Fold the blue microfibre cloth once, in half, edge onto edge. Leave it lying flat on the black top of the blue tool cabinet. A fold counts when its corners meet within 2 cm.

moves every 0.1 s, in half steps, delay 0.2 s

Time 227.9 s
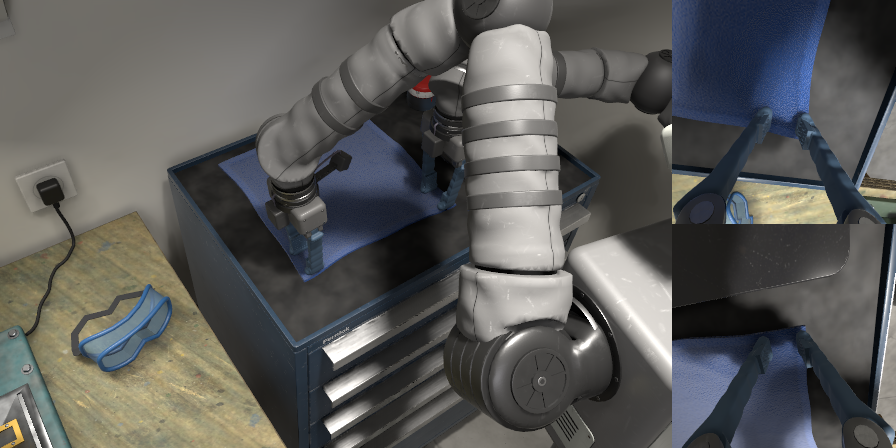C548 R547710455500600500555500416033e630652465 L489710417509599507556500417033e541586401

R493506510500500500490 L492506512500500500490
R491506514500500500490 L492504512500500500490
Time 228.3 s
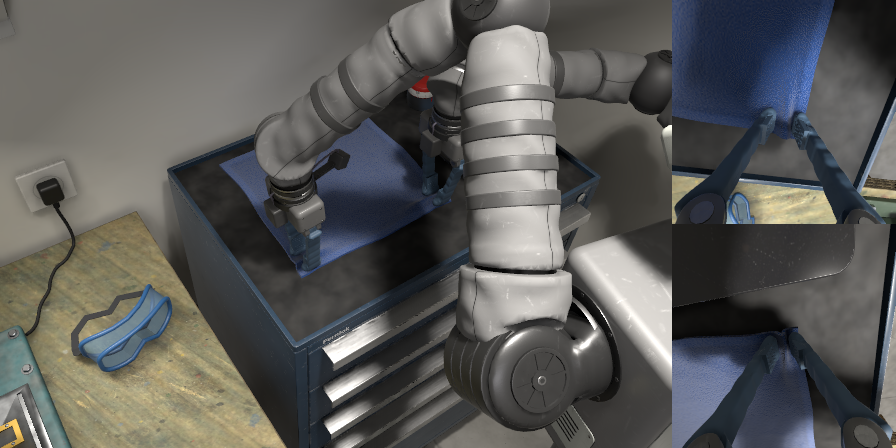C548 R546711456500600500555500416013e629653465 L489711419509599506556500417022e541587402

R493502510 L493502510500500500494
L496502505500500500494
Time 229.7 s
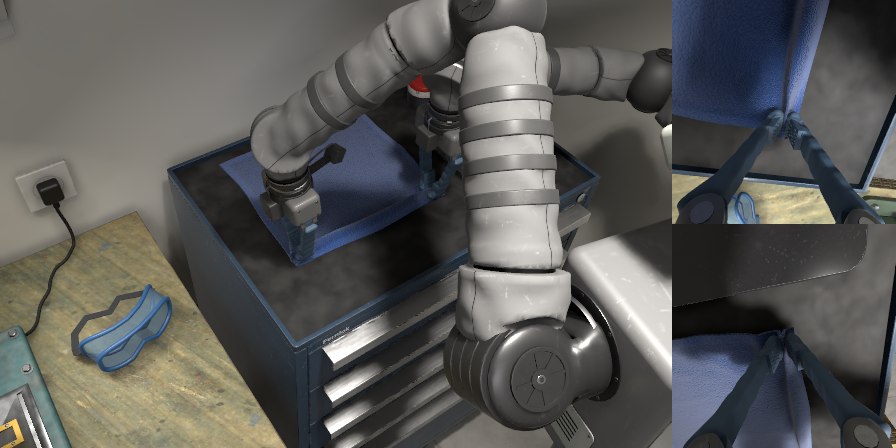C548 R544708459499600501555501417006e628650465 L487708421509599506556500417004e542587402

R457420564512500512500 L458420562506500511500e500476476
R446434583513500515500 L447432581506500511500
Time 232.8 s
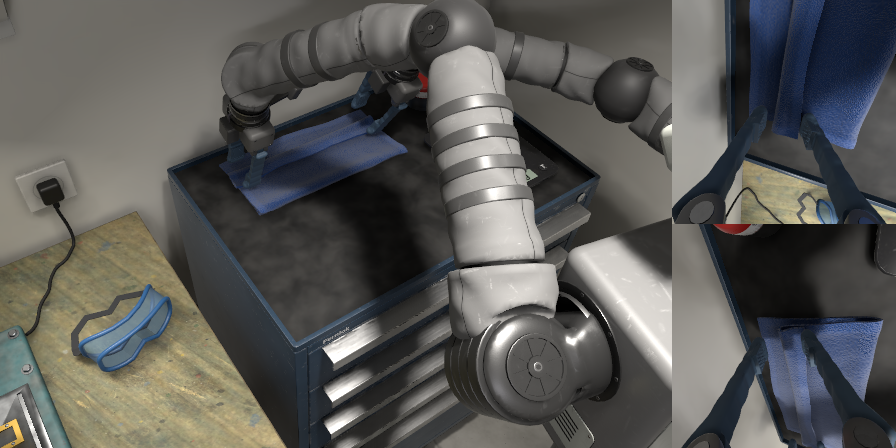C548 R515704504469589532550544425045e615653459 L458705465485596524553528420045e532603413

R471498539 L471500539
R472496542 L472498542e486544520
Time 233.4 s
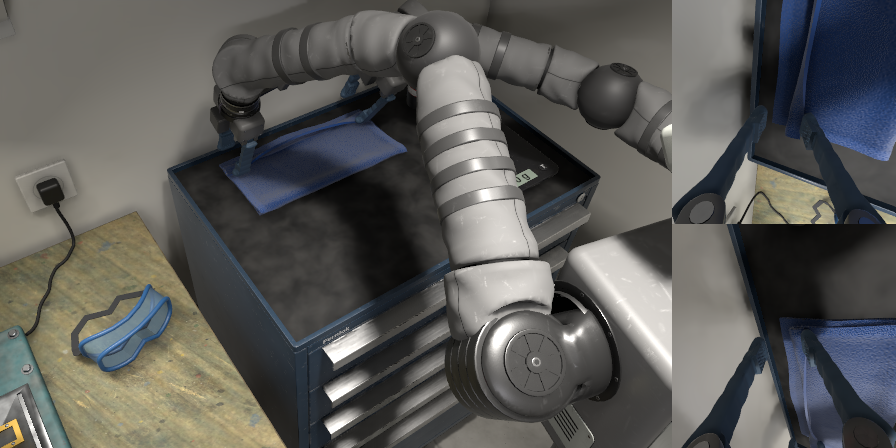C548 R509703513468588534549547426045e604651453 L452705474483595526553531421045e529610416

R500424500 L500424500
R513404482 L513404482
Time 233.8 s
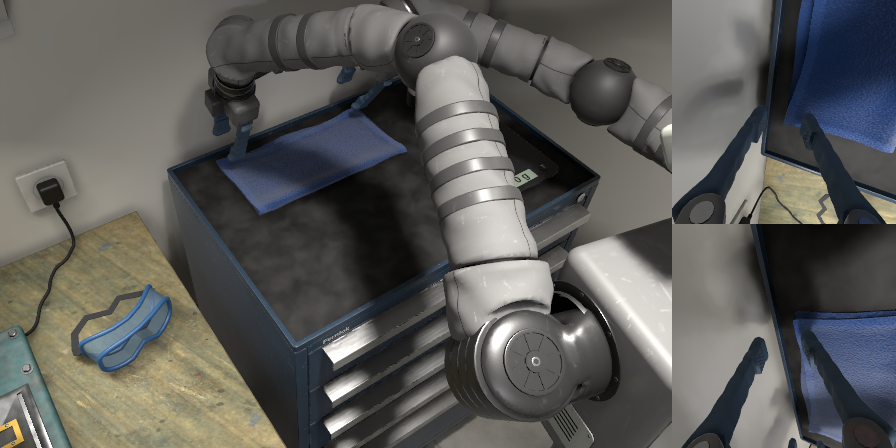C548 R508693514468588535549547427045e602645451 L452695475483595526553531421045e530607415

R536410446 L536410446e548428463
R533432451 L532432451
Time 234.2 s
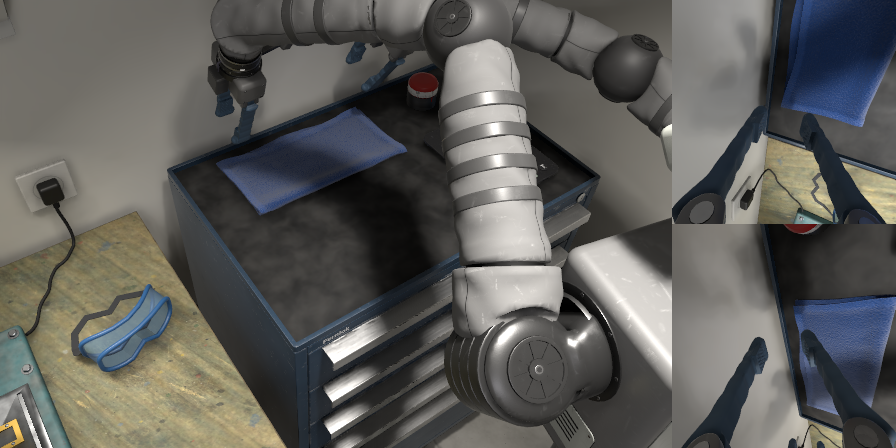C548 R513679507467588535549548427045e612639457 L457680467483595526552532421045e537596409

hold
L503496495
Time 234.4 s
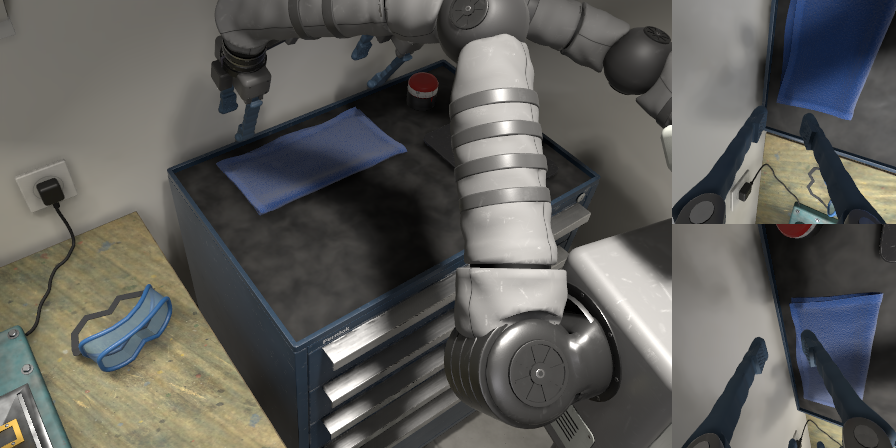C548 R515676504467588535549548427045e614637458 L458677465483595526553532421045e540594408

hold
hold
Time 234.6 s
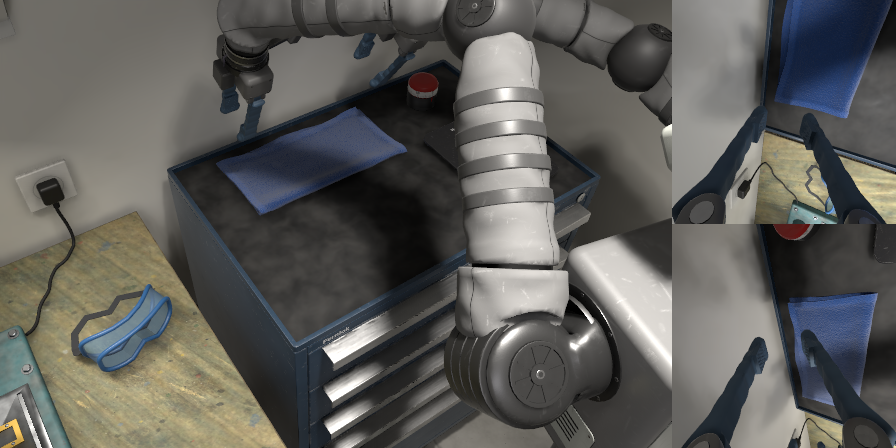C548 R515675504468588535549547427045e615637458 L459677464483595526553531421045e540593407

hold
hold
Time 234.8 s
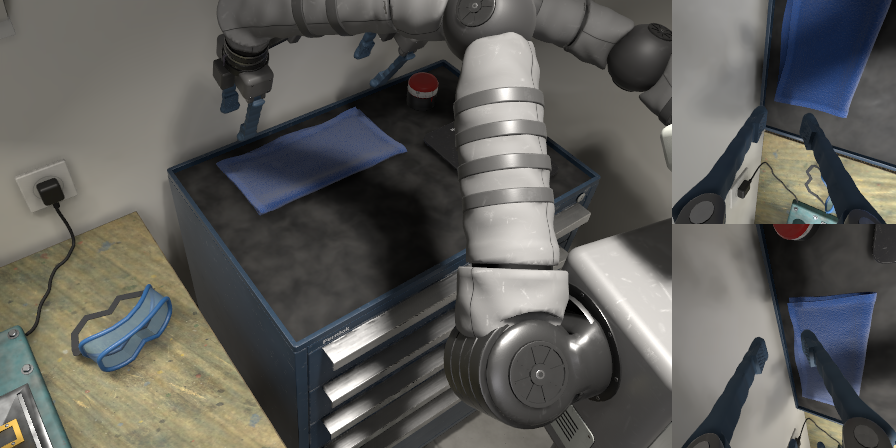C548 R515675504468588535549547427045e615637458 L459677464483595526553531421045e540593407

hold
hold
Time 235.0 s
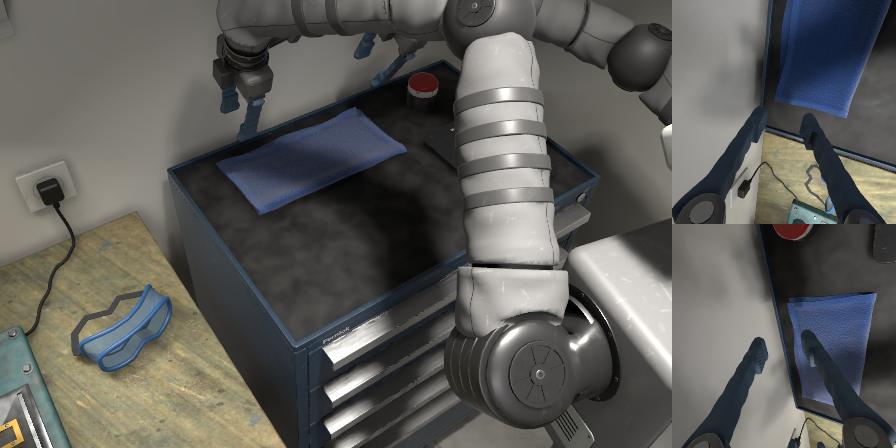C548 R515675504468588535549547427045e615637458 L459677464483595526553531421045e540593407

hold
hold
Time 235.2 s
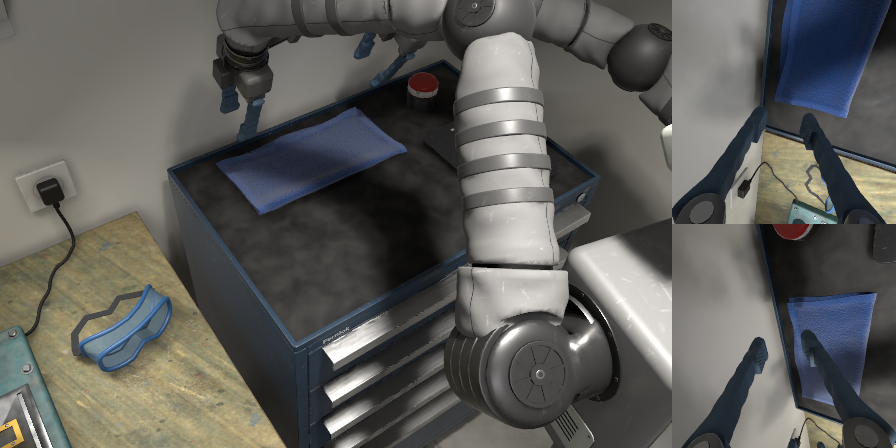C548 R515675504468588535549547427045e615637458 L459677464483595526553531421045e540593407

hold
hold
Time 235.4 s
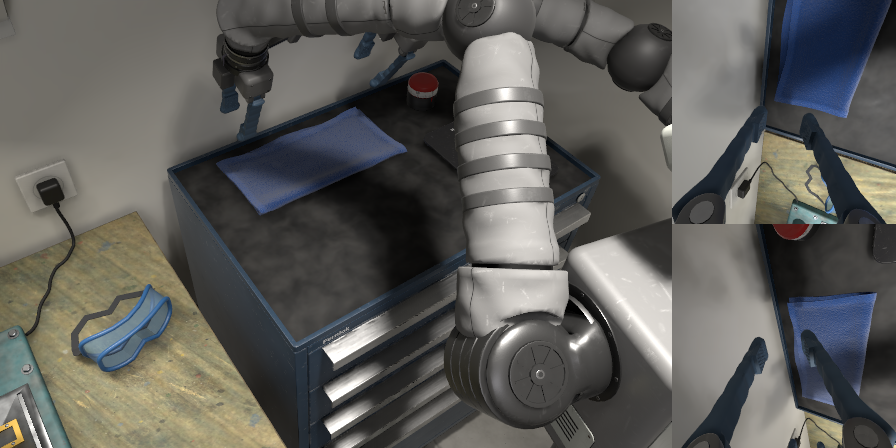C548 R515675504468588535549547427045e615637458 L459677464483595526553531421045e540593407

done
